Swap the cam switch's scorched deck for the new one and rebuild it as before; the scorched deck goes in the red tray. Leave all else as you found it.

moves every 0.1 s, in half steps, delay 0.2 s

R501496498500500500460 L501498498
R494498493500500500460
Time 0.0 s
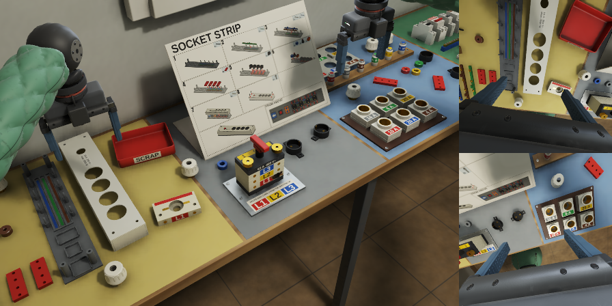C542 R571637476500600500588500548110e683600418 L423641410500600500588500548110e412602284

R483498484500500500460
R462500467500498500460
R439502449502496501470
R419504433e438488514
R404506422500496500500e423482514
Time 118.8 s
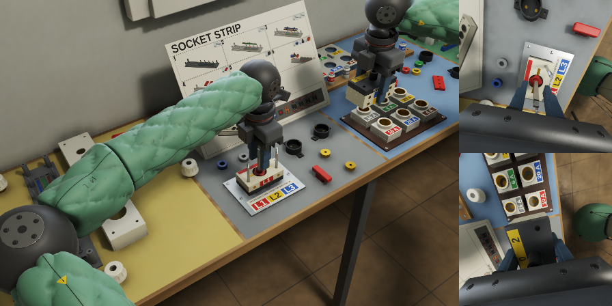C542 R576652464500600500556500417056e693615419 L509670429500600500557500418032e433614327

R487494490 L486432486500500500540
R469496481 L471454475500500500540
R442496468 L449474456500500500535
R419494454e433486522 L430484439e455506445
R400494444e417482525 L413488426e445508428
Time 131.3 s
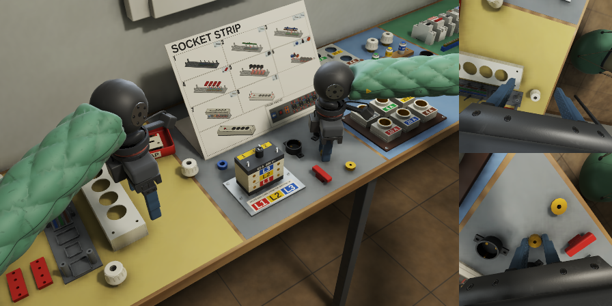C542 R551687451500600500503500400022e675621427 L454652383500600500557500418080e404614268

hold
R503498499
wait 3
R501486498
R501470498
R498444495500494500500
R494426493500488500500
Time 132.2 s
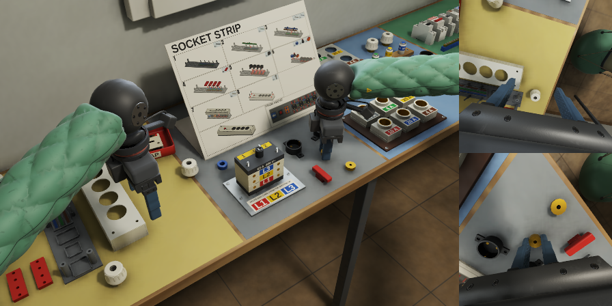C542 R551686451500600500503500400022e675621427 L454652383500600500557500418080e404614268

R484416487500472500500
R473418481500452500500e462472502
R461432473500432500500e450476506
R453446468500416500500e447486509
R446456463500408500500e439496512
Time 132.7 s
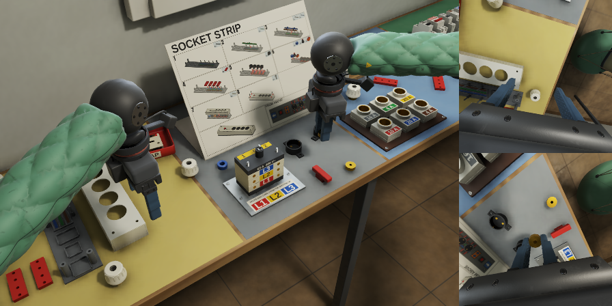C542 R547667448500600500531500405022e673615426 L454652383500600500557500418080e404614268

R446458463500404500500e437498511
R446464463500404500500e437502511
R446472463500404500500e437506511
R448484464500406500500e437512511
R448492464500404500500e437516511
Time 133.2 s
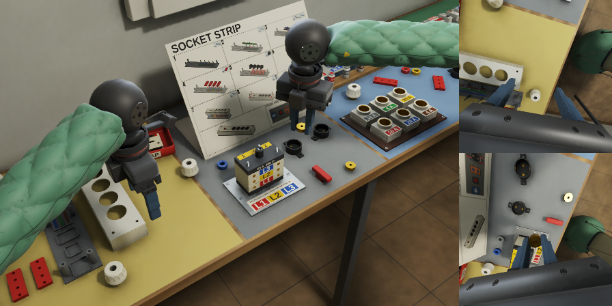C542 R532657439500600500591500460022e659611428 L454652383500600500557500418080e404614268

R450496465500408500500e440518510
R450496465500408500500e436518509
R448498464499406502500e434520508
R448498464499406502500e435522506
R451496467500410500500e436520504
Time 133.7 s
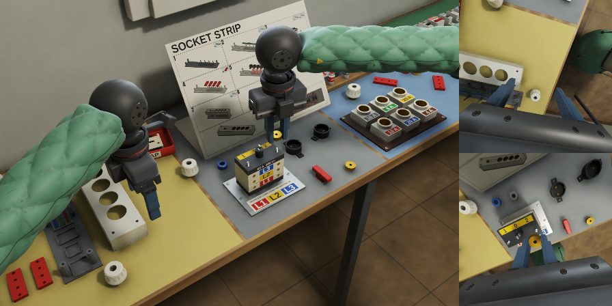C542 R516656428500600500585500552022e642614430 L454652383500600500557500418080e404614268

R453498468500414500500e436520502
R462498472500430500500e447518502
R474500479502448501500e461516501
R486506488501468503500e473516502
R496516494499484502500
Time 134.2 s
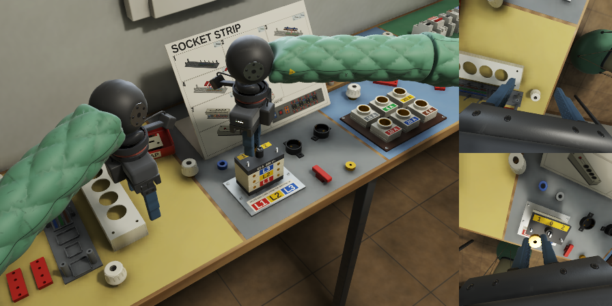C542 R505656421501600500536500593022e631616431 L454652383500600500557500418080e404614268

R501522498
R503524499
R503514499500500500500
R503502499
hold
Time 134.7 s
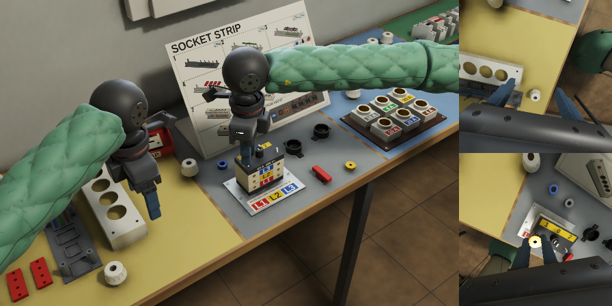C542 R503661420500600500525500597022e629619431 L454652383500600500557500418080e404614268

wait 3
R504498500
hold
R504496502
hold
hold
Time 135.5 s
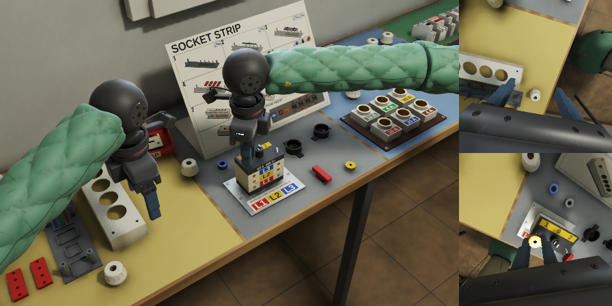C542 R503661420500600500525500597022e629620431 L454652383500600500557500418080e404614268

hold
R503498497
R503502497
R503504499
R503506499
R503506499
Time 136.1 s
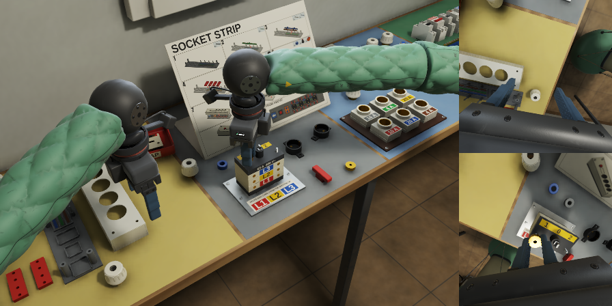C542 R504662420500600500525500597022e629620431 L454652383500600500557500418080e404614268

R503508499
R503508499
R503508499
R503504499
R503496499
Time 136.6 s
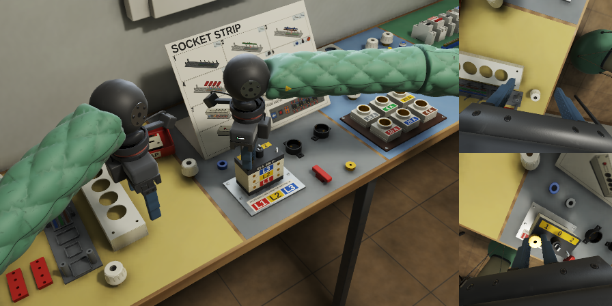C542 R504664421500600500525500597022e629621432 L454652383500600500557500418080e404614268

hold
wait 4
R502496496500546500500
R502498496500590500500
R502498496500610500500e491486496
R501498498500612500500
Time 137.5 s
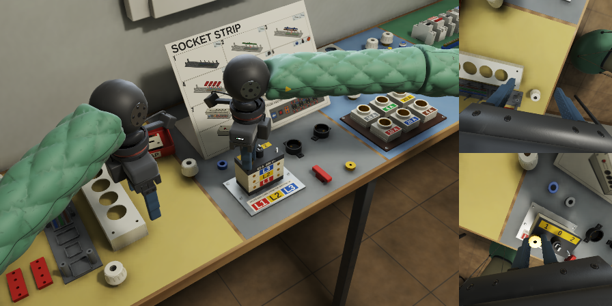C542 R504664421500600500545500589022e629620432 L454652383500600500557500418080e404614268

R501498498500610500500
R501498498500610500500e493484495
R501498498500614500500
R501498498502614501500
R500498500502612501500e491482494
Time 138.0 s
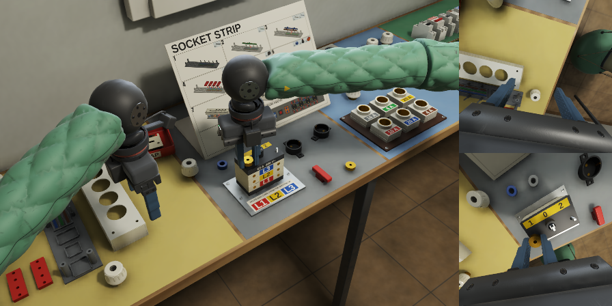C542 R503664420500600500600500508022e629614430 L454652383500600500557500418080e404614268

R500498500500612500500
R502498501500610500500
R502498501502612501500e490482494
R502498501500614500500
R502498501500614500500e490476492
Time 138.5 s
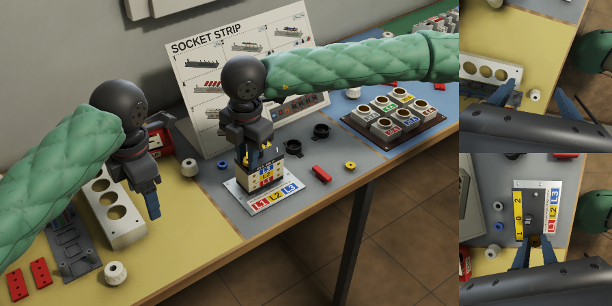C542 R502665420500600500567500426022e629609429 L454652383500600500557500418080e404614268

R504498502502614501500
R504498502502618501500e489474489
R504498500500618500500
R504498500500616500500e490472487
R504498500500618500500
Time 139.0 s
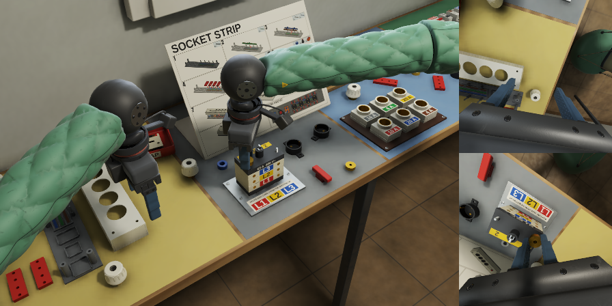C542 R502665421500600500468500405022e629601426 L454652383500600500557500418080e404614268

R504498500500618500500
R505498498500616500500e486470486
R505498498500618500500
R505498498500616500500
R505498498500618500500
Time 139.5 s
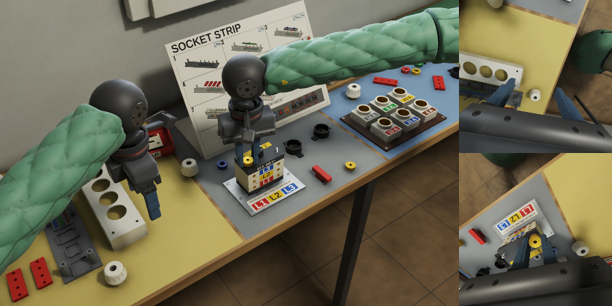C542 R503665421500600500400500494022e628589420 L454652383500600500557500418080e404614268

R504498495500614500500e479464477
R504498495500618500500
R503498497500596500511
R503498497500550500500
hold
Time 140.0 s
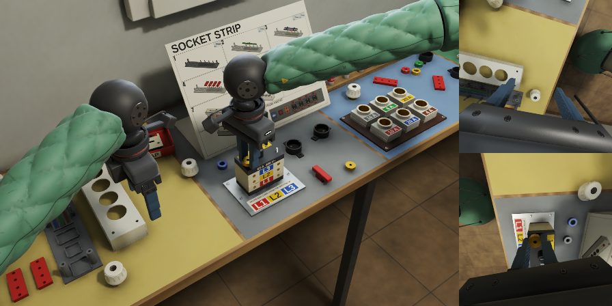C542 R503665421500600500439500579022e627579415 L454652383500600500557500418080e404614268

hold
hold
hold
hold
hold
R503498499500452500500
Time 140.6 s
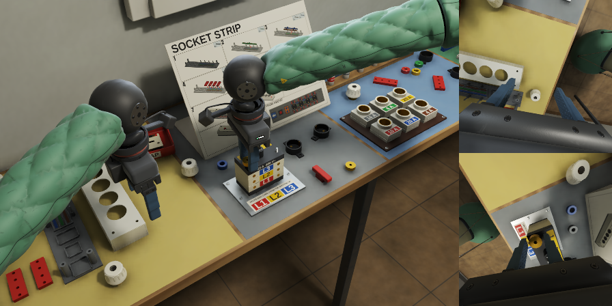C542 R503665421500600500458500591033e627577413 L454652383500600500557500418080e404614268

R503498499500406500500
R504500502500388500500e496554531
R502498501500386500500
R501496498500384500500
R503496497500384500500e494550526
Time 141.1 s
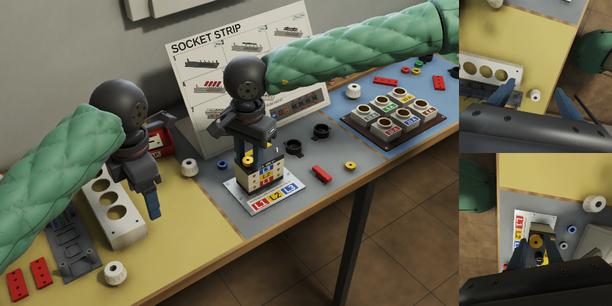C542 R504665421500600500412500547033e628583417 L454652383500600500557500418080e404614268

R503496499500384500500
R501496498500384500500
R503500499500384500500e492548520
R503498499500386500500
R503496499500386500500
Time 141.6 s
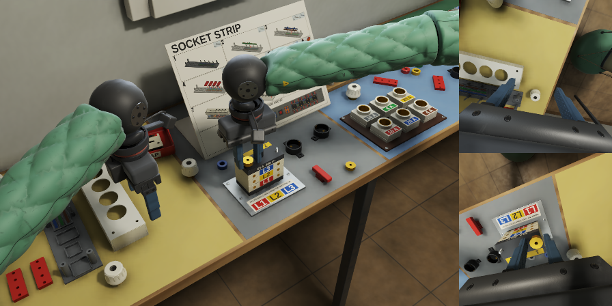C542 R503665421500600500416500445033e629594423 L454652383500600500557500418080e404614268

R503498499500384500500e491544516
R503498499499384502500
R501498498500386500500e491536511
R503498499500384500500
R502496496500384500500
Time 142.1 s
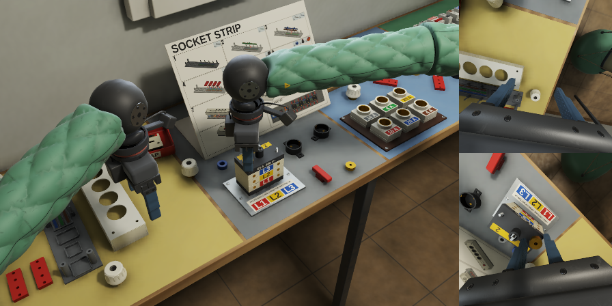C542 R503665421500600500506500400033e630603427 L454652383500600500557500418080e404614268

R503496499500384500500e489538511
R503498499500384500500
R503496499500384500500e488532508
R503498499500386500500
R501496498500386500500
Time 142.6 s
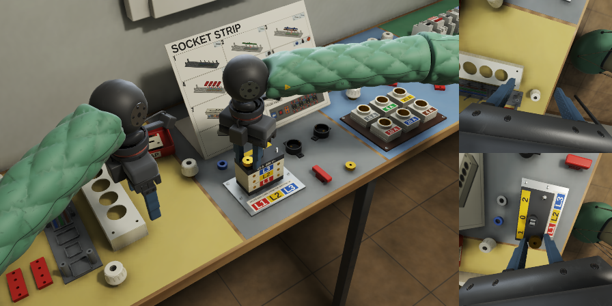C542 R503665421500600500590500457033e630611429 L454652383500600500557500418080e404614268

R503498499500384500500e486532507
R503498499500384500500
R503496499500386500500
R503498499500386500500e485528505
R503498499500390500479
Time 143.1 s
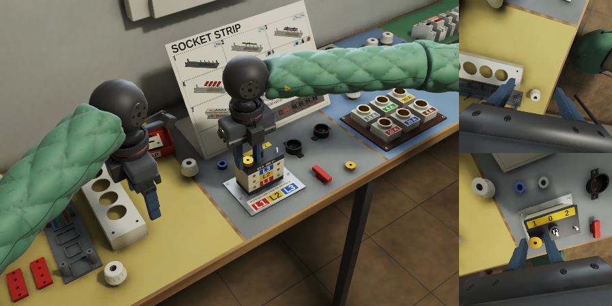C542 R503665421500600500576500564033e629619431 L454652383500600500557500418080e404614268

R503496499500430500500
hold
hold
hold
hold
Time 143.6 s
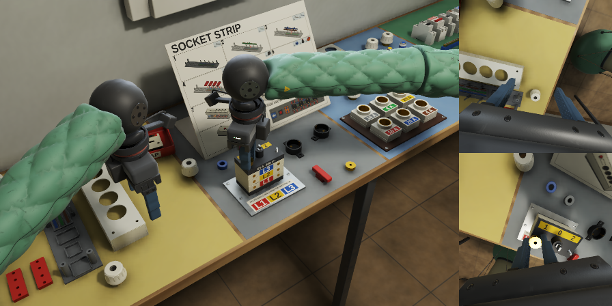C542 R503665421500600500534500594022e629622432 L454652383500600500557500418080e404614268

R503498499500546500500
R503498499500594500500e491486496
R503498499500614500500
R503498499500612500500
R503498499500616500500
R503498499500614500500e491480494
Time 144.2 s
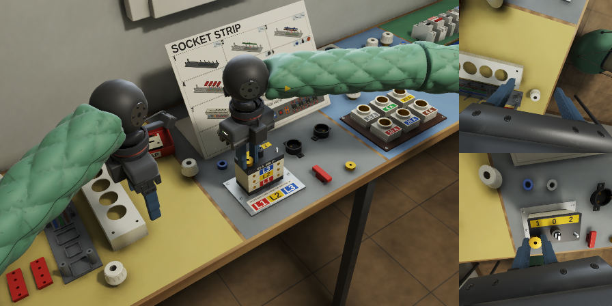C542 R503665421500600500589500545022e629618431 L454652383500600500557500418080e404614268

R503498499500616500500
R503498499500614500500
R503498499500616500500e490482494
R503498499500616500500
R503498499500616500500
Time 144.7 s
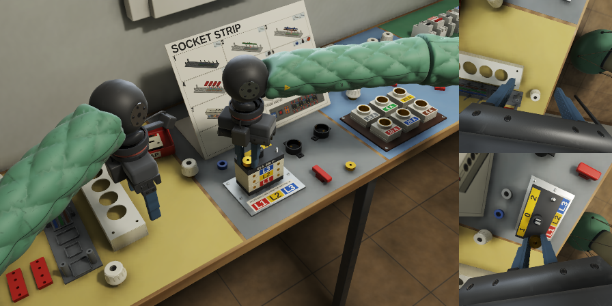C542 R503665421500600500589500454022e629613430 L454652383500600500557500418080e404614268

R503498499500616500500e490480494
R503498499500616500500
R503498499500614500500e489476491
R503498497500614500500
R503498497500614500500e489476489
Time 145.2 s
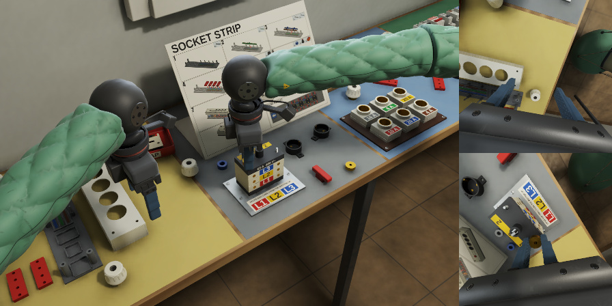C542 R503665421500600500503500400022e629605427 L454652383500600500557500418080e404614268

R503498497499616502500
R503498497500614500500e487474488
R503498497500616500500
R503498497500614500500
R503498497499614502500e484470485
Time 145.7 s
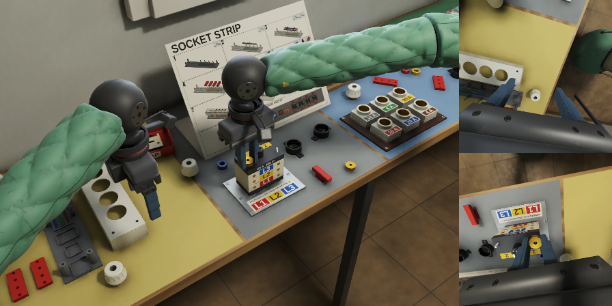C542 R503665421500600500414500448022e629596424 L454652383500600500557500418080e404614268

R503498497499614502500
R503498497500614500500
R503498497500616500500e480466479
R502498496500616500500
R502498496500606500511
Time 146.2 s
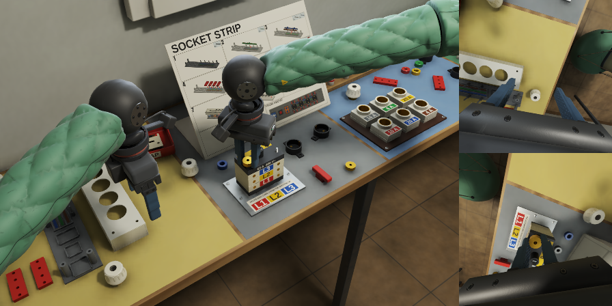C542 R503665421500600500419500558022e627583417 L454652383500600500557500418080e404614268

R502498496500568500500
R503496499500526500500
R504496502
hold
hold
